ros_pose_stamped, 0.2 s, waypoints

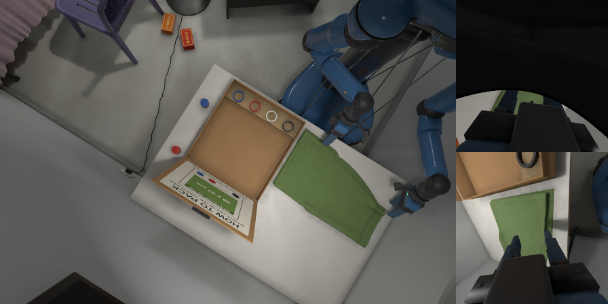R 334 -128 108, 54 -16 -83, -80 22 -56, 50. L 544 198 108, 54 -15 -83, 79 -24 56, 50. Base. Camera 566 -492 1445, -5 -1 -100, -27 96 0
right_pose: {position: {x: 0.3344, y: -0.1283, z: 0.1077}, orientation: {x: -0.580, y: 0.760, z: -0.236, w: 0.173}}
right_gripper: {position: 0.0498}
left_pose: {position: {x: 0.5437, y: 0.1979, z: 0.1077}, orientation: {x: 0.767, y: 0.570, z: 0.179, w: 0.233}}
left_gripper: {position: 0.0501}
base: {forward: 0.0000, left: 0.0000, turn_left: 0.000}

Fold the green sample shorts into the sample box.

right_pose: {position: {x: 0.3783, y: -0.1369, z: 0.1077}, orientation: {x: -0.678, y: 0.697, z: -0.199, w: 0.120}}
right_gripper: {position: 0.0538}
left_pose: {position: {x: 0.5298, y: 0.1733, z: 0.1027}, orientation: {x: 0.845, y: 0.479, z: 0.164, w: 0.173}}
left_gripper: {position: 0.0531}
base: {forward: 0.0005, left: -0.0001, turn_left: 0.000}
